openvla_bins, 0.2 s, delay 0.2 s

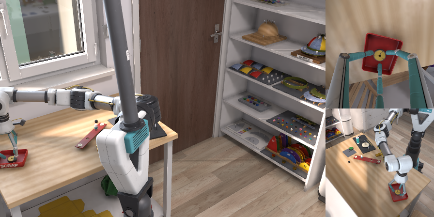R -728 226 1724, -1 87 49, -17 48 -86, 46, tips 0 -29 199, 25 14 200, -26 15 199. Base. Camera 1854, 1 -87 -49

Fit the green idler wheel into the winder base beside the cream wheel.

128 128 128 128 128 128 75 128 128 128 128 128 128 128 128 128 128 128 128
